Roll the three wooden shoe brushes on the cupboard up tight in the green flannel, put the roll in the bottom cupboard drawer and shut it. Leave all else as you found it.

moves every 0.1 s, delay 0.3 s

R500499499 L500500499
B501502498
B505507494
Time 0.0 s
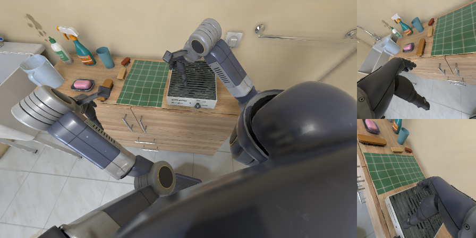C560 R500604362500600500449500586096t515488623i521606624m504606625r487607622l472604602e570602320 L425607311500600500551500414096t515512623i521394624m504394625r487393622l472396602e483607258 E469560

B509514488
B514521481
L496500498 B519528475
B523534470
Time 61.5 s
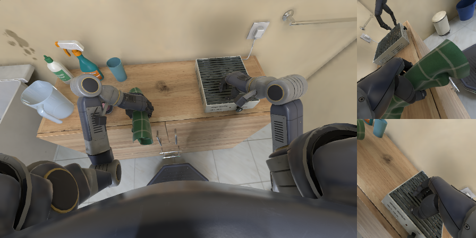C564 R549616334492598516457483589026t515526624i521567625m504567625r487567621l472570610e589621251 L460631314500600501401500484040t518486624i521429625m504431626r487432622l472433609e436629255 E495564

hold
hold
hold
hold
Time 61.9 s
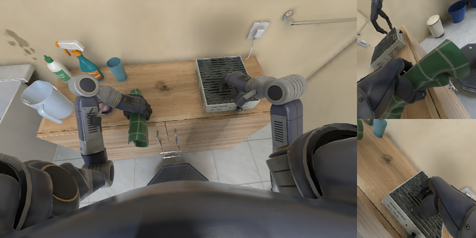C564 R549616334492598516457483589026t515526624i521567625m504567625r487567621l472570610e589621251 L459631313500600500400500490040t518486624i521429625m504431626r487432622l472432609e430627255 E495564

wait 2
Lt498479497 B496500500
B486500500
B474500500
Ll500502500 B463500500
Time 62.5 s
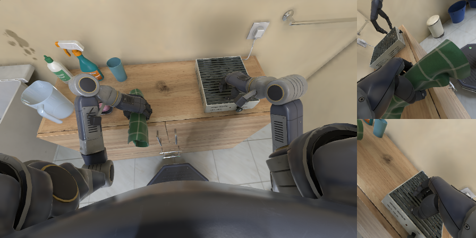C564 R549616334492598516457483589026t515526624i521567625m504567625r487567621l472570610e589621251 L459631313500600500400500490040t518486624i521429625m504431626r487432622l472432609e430627255 E495564

R500498495 L500498495i500511498 B453500501
B445499501
B440499501
B437500501
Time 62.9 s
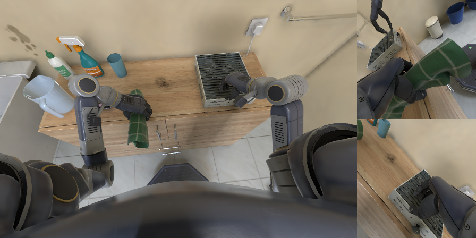C565 R549617333493599515457483589026t515526624i521567625m504567625r487567621l472570610e589621246 L459632311500600499400500490040t518486624i521430625m504431626r487432622l472432609e431627251 E495564

Lm500505498 B437500501
B439500500
B444500500
B451500501
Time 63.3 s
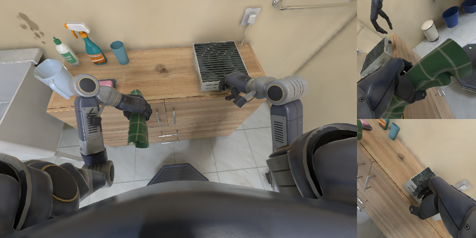C564 R549616334492598516457483589026t515526624i521567625m504567625r487567621l472570610e589621247 L459631312500600500400500490040t518486624i521430626m504431626r487432622l472432610e430628251 E495564

B461499501
B471500500
B483500500
hold
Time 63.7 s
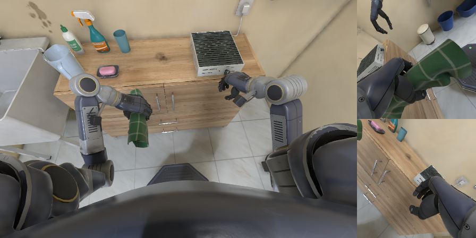C564 R549616335492598516457482589026t515526624i521567625m504567625r487567621l472570610e588621252 L459631313500600500400500490040t518486624i521430626m504432625r487432622l472432610e430628256 E495564

hold
hold
hold
hold
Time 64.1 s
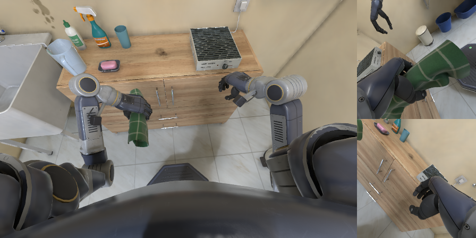C564 R549616335492598516457482589026t515526624i521567625m504567625r487567621l472570610e588621252 L459631313500600500400500490040t518486624i521430626m504432625r487432622l472432610e430628257 E495564

hold
hold
hold
hold
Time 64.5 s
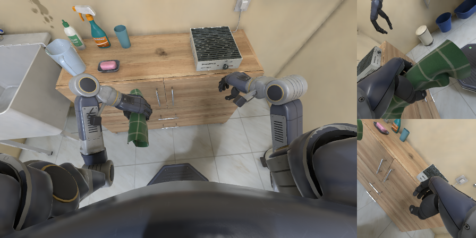C564 R549617334493599515457483589026t515526624i521567625m504567625r487567621l472570610e588621250 L459632312500600500400500490040t518486624i521430626m503432625r487432622l472432610e430627255 E495564

hold
hold
R500502499 L500502499
R500509499e500509500 L500509499e500509500
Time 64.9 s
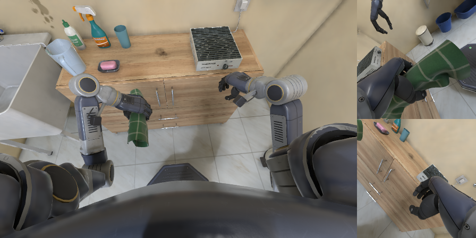C564 R549617334492598516457483589026t515526624i521567625m504567625r487567621l472570610e588621250 L459632313500600500400500490040t518486624i521430626m503432625r487432622l472432610e430627255 E495564

R500517499e500518501 L500517499e499518501
R500523499e498523499 L500522499e500522500
R500524499e496523497 L499523499e501521498
R500522499e498521498 L500522499e501520499
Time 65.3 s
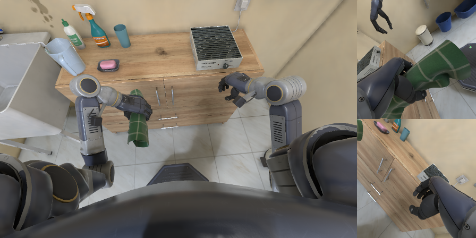C564 R549617334492598516457483589026t515526624i521567625m504567625r487567621l472570610e588620250 L459632313500600500401500490040t518486624i521430626m504432625r487432622l472432610e431626255 E495564

R500519498e501519500 L500518499e500519501
R500517499e503518502 L500516499e498519503
R500511499e507515506 L500511499e497517505
hold
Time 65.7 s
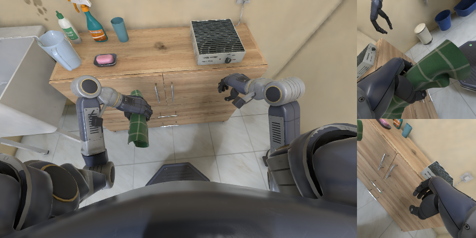C564 R549618334492598516457483589026t515526624i521567625m504567625r487567621l472570610e587621249 L459633313500600500400500490040t518486624i521430626m503432625r487432622l472432610e431627254 E495564

hold
R499499499
hold
hold
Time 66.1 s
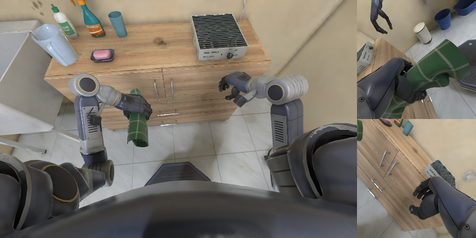C564 R549616334493599516457483589026t515526624i521567625m504567625r487567621l472570610e589621251 L459631312500600500400500490040t518486624i521430626m503432625r487432622l472432610e430628255 E495564

hold
R500502499 L500501499
R500506499e500506500 L500505499e499505501
R500509499e502510501 L500508499e499510501
R500511499e502512502 L500511499e499513502
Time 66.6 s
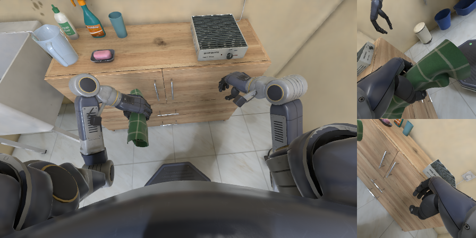C564 R549616334493598516457483589026t515526624i521567625m504567625r487567621l472570610e588621251 L459632313500600500400500490040t518486624i521430626m503432625r487432622l472432610e430628255 E495564

R500514499e501515501 L500514499e499515501
R500517499e501518501 L499517499e499518501
R500520499e499520500 L499519499e500520500
R500523499e497522498 L500522499e501521499
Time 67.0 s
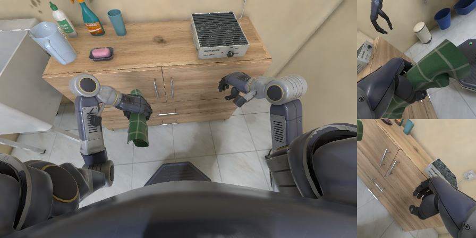C564 R549617334493598516457483589026t515526624i521567625m504567625r487567621l472570610e588621251 L459632313500600500400500490040t518486624i521430626m504432625r487432622l472432610e430628255 E495564

R500526499e495524496 L500525499e502521497
R500524499e497522497 L500524499e501521498
R500520499e500520500 L500520499e500520500
R500518499e501519502 L500518499e499519502
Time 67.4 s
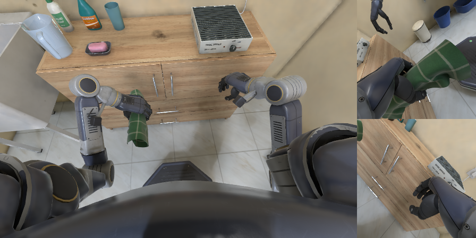C564 R549617334492598516457483589026t515526624i521567625m504567625r487567621l472570610e588622250 L459632313500600500401500490040t518486624i521430626m504432625r487432622l472432610e431628255 E495564

R500518499e501520501 L500518500e499520502
R500519499e501520501 L500519500e499520501
R500520499e500520500 L500519499e500520501
R499521499e499520500 L500520499e500520500
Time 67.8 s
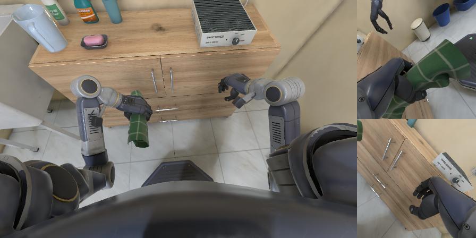C564 R549618334492598516457483589026t515526624i521567625m504567625r487567621l472570610e587622249 L459633313500600500400500490040t518486624i521430626m504432625r487432622l472432610e431628254 E495564

R499519499e500520501 L500519499e499520500
R500520499e500520500 L499519499e500520500
R500520499e500520500 L499519499e500520501
R500519499e501520501 L500518499e499520501
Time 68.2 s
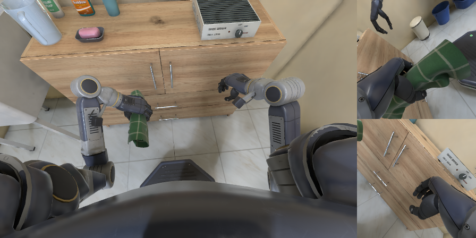C564 R549618334493598516457483589026t515526624i521567625m504567625r487567621l472570610e587622249 L459633313500600500400500490040t518486624i521430626m504432625r487432622l472432610e431628254 E495564

R500519499e500520501 L500519499e499520501
R500520499e500520500 L500520499e500520500
R500519499e501520501 L500519499e500520501
R500519499e502519502 L500518500e499520502
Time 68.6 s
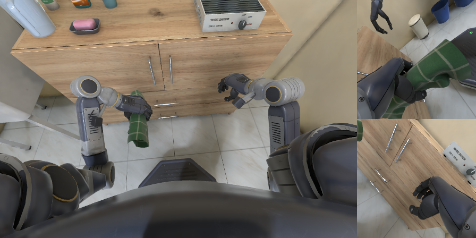C564 R549618334492598516457483589026t515526624i521567625m504567625r487567621l472570610e587622249 L459633313500600500400500490040t518486624i521430626m504432625r487432622l472432610e431628254 E495564

R500520500e500520500 L500520500e499520501
R500520500e499520500 L500520499e500520500
R500519499e500520500 L500519499e500520500
R500519499e501519501 L500518499e499520501
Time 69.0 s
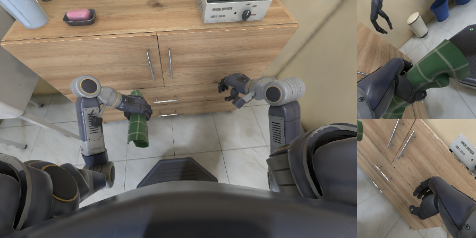C564 R549618334492598516457483589026t515526624i521567625m504567625r487567621l472570610e587622249 L459633313500600500401500490040t518486624i521430626m504432625r487432622l472432610e431628254 E495564

R500520499e500520500 L500520499e500520501
R500520499e500520500 L500519500e500520501
R500518499e501519501 L500518500e499520502
R500519499e501520501 L500519499e499520501
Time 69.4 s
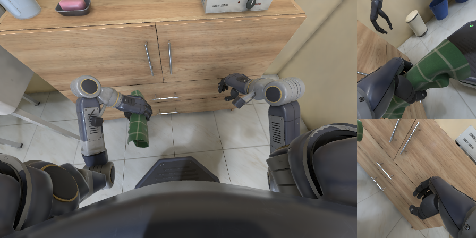C564 R549618334492598516457483589026t515526624i521567625m504567625r487567621l472570610e587622249 L459633313500600500400500490040t518486624i521430626m504432625r487432622l472432610e431628254 E495564

R500521500e500521500 L500520499e500521500
R500521500e500521500 L500520499e500520500
R499520499e500520500 L500520499e500520500
R499519499e500520501 L500519500e500520501
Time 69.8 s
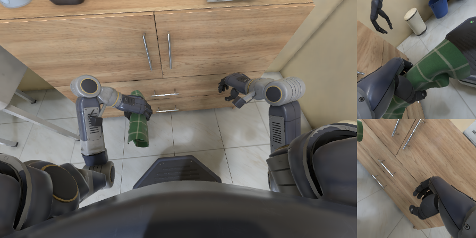C564 R549618334492598516457483589026t515526624i521567625m504567625r487567621l472570610e587622249 L459633313500600500400500490040t518486624i521430626m504432625r487432622l472433610e431628254 E495564

R500518499e501520501 L500518500e499520502
R500519499e501520501 L500519499e499520501
R500520500e501520500 L500519499e499520500
R500521500e499520500 L500520500e500520500
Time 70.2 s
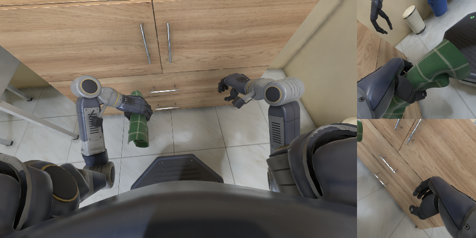C564 R549618334492598516457483589026t515526624i521567625m504567625r487567621l472570610e587622249 L459633313500600500400500490040t518486624i521430626m504432625r487432622l472433610e431628254 E495564

R500519499e500520500 L499519500e500520501
R500519499e501520501 L499519499e500520501
R500519499e501520501 L500519499e499520501
R500518500e502519502 L500518500e499520501
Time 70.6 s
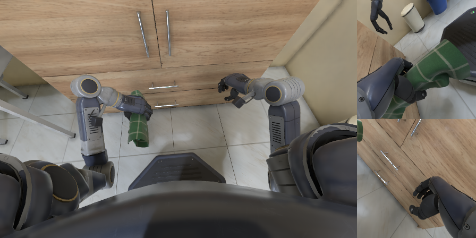C564 R549618334492598516457483589026t515526624i521567625m504567625r487567621l472570610e587623249 L459633313500600500400500490040t518486624i521430626m504432625r487432622l472433610e431629254 E495564

R500516500e504518503 L500515500e498519503
R500513499e505515504 L500512499e498517504
R500509499e503511502 L500509499e499512502
R500506500e501507501 L500506500e499507500
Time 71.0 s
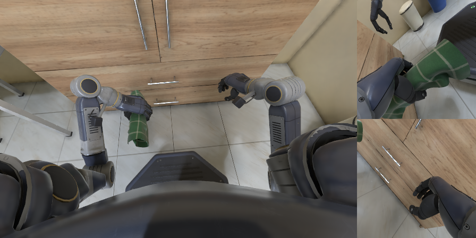C564 R549618334492598516457483589026t515526624i521567625m504567625r487567621l472570610e587622250 L459633313500600500400500490040t518486624i521430626m504432625r487432622l472433610e431628254 E495564

R500503500e499503500 L500503500
Re499501499
hold
hold
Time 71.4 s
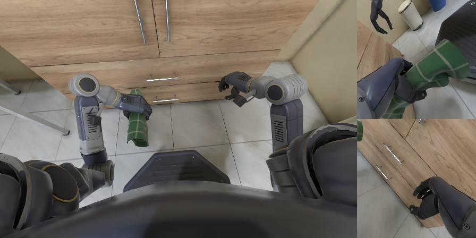C564 R549616334493598516457483589026t515526624i521567625m504567625r487567621l472570610e589621251 L459631313500600500400500490040t518486624i521430626m504432625r487432622l472433610e430627255 E495564

R496503500 L498500501500498500500
R481515505502503501500 L485501507500490500500
R465527511504507501500 L471502514500482500500
R457532513504508501500e451519487 L465502517500478500500
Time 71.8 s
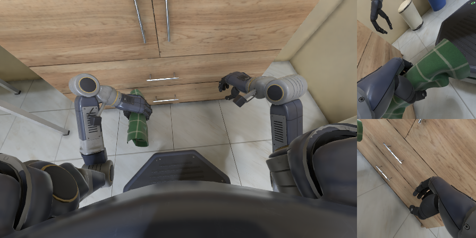C564 R549617334493598516457483589026t515526624i521567625m504567625r487567621l472570610e588621251 L459632313500600500401500490040t518486624i521430626m504432625r487432622l472433610e430627255 E495564

R455532513505508501500e462512488 L465502518500478500500
R455532513505508501500e484505495 L466502517501478500500
R455532513505508501500e497501504 L466501517501477501500
R455532513505507501500e487503504 L468501518500477501500
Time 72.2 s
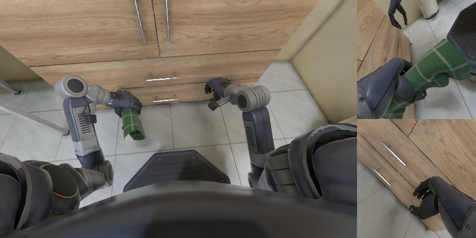C564 R536627339492598520465479591026t515526624i521567625m504567625r487567621l472570610e573628247 L449633318501600499406500467040t518486624i521430626m504432625r487432622l472433610e430628254 E495564

R455533513505507501500e468505499 L471502518500478501500
R455533514505508502500e455505494 L473502518501478500500
R456533514505508502500e447502491 L475502518501478500500
R459533513505507501500 L477502518500478501500
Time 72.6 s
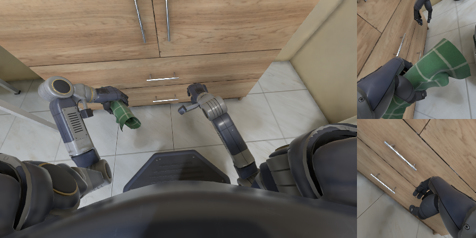C564 R514643346494596528477471593026t515526624i521567625m504567625r487567621l472570610e566629247 L432634327501600499425500434040t518486624i521430626m504432625r487432622l472433610e428627254 E495564

R464529517505506501500 L479501519500477501500
R466529516503504501500 L481501519501477501500
R471527517502503501500 L483501519501478501500
R477525518 L485501519500478500500
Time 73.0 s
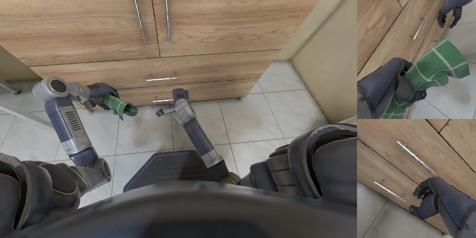C564 R495657352496594535488465593026t515526624i521567625m504567625r487567621l472570610e543630243 L421635335501600500452500412040t518486624i521430626m504432625r487432622l472433610e427627255 E495564

R480525518501501500500e461484514 L485501519500478500500
R482524519e461481518 L485501520501478501500
R483522517e468481522 L486501518501479501500
R490513510e483488515 L492500511500487501500
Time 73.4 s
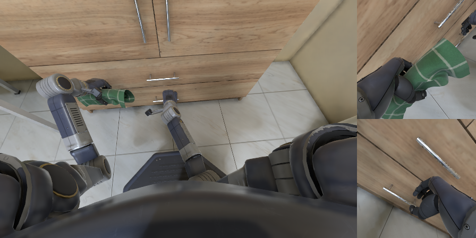C564 R483669360497593537491463592026t515526624i521567625m504567625r487567621l472570610e522625245 L413636344501600500485500401040t518486624i521430626m504432625r487432622l472433610e427626257 E495564

R497504503
hold
hold
hold
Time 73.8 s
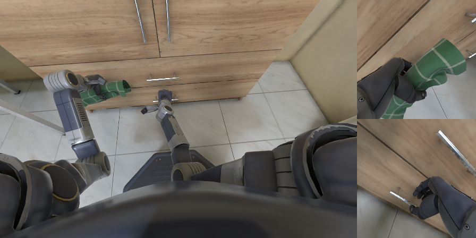C564 R477676366497593537491462592026t515526624i521567625m504567625r487567621l472570610e509618252 L409637350500600500509500400040t518486624i521430626m504432625r487432622l472433610e427625261 E495564

hold
R501500500
R502500500 L501499499
hold
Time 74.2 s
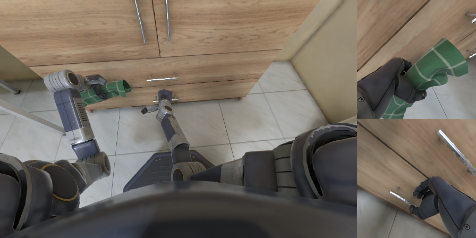C564 R477676366497593538492462592026t515526624i521567625m504567625r487567621l472570610e509618253 L409637350500600500509500400040t518486624i521430626m504432625r487432622l472433610e427625261 E495564

L501499500
hold
hold
hold
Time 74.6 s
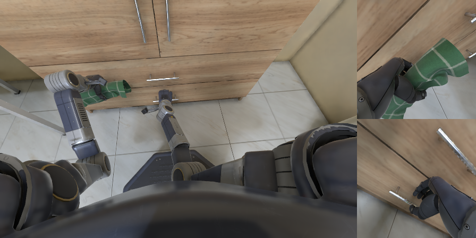C564 R477676366497593537492462592026t515526624i521567625m504567625r487567621l472570610e509618253 L409637350500600500509500400040t518486624i521430626m504432625r487432622l472433610e427625260 E495564

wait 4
R500503502e484489503 L501498499500500502500
R500504502e482487503 L501498500500500504500
L501498500500500504500
hold
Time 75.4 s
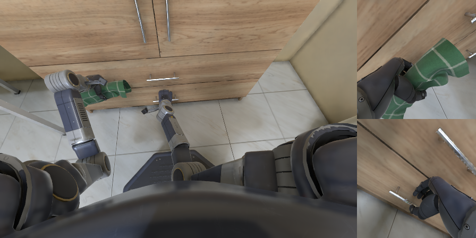C564 R477676366497593538492462592026t515526624i521567625m504567625r487567621l472570610e509618253 L409637350500600500509500400040t518486624i521430626m504432625r487432622l472433610e427625261 E495564

hold
hold
hold
hold
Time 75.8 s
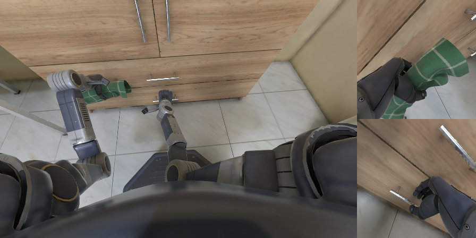C564 R477677367497593537492462592026t515526624i521567625m504567625r487567621l472570610e504614253 L409637350495600500509500400040t518486624i521430626m504432625r487432622l472433610e427625260 E495564

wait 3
R510494495 L501499500500500501500
R520490490 L501499500500500502500
R526490488e500500481 L501498499500500503500
R532489487e528521478 L501499499499500503500
R537486484 L502499500499500504500
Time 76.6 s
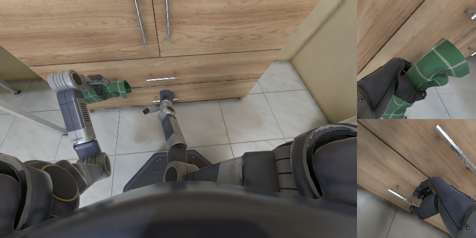C564 R480676365497593537492462592026t515526624i521567625m504567625r487567621l472570610e503613252 L409637350495600500509500400040t518486624i521430626m504432625r487432622l472433610e427625260 E495564

R537484482 L502498500500500504500
R537484482499500501500 L501498500500500504500
R538484483 L500499500500500503500
R537484484
